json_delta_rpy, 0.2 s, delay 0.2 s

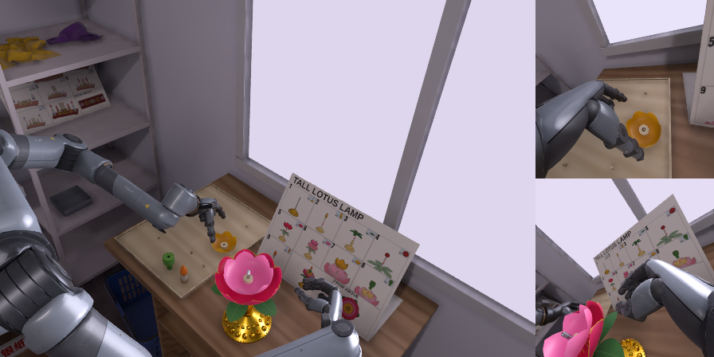R 603 -316 186, -10 96 -24, 99 10 0, 12, tips 17 32 123, 25 61 124, 6 61 124, -13 40 67. L 607 76 95, 19 -23 -95, -71 -70 3, 63, tips 17 8 123, 28 -100 125, 6 -44 75, -13 -40 66. Base. Camera 66 -761 1034, 53 60 -60, 77 -64 5

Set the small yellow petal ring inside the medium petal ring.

{"left": {"position": {"x": 3.2, "y": -4.1, "z": -20.2}}}
